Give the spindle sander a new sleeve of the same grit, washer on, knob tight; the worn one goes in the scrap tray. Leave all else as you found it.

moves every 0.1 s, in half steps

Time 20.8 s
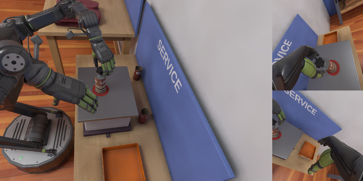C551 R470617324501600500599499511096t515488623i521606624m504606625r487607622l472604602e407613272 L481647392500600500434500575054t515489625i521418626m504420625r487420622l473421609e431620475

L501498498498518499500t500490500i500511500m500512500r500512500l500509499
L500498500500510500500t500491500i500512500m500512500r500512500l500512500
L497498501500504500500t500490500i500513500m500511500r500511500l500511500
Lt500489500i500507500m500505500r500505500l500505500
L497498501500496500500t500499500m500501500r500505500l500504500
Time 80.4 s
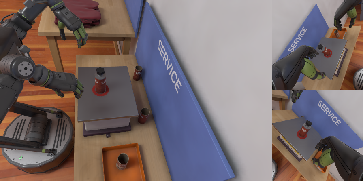C551 R455639349501600504588497547034t515522624i521571626m504572626r487572622l473573609e409621270 L447624408499600500408499540070t515496624i521410625m504411625r488410621l473412610e411603489

hold
hold
hold
hold
hold
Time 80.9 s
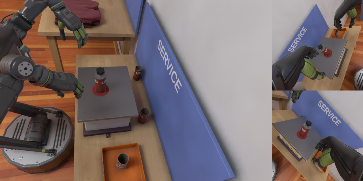C551 R455639349501600504588497547034t515522624i521571626m504572626r487572622l473573609e409621270 L447624408499600500408499540070t515496624i521410625m504411625r488410621l473412610e411603489

done
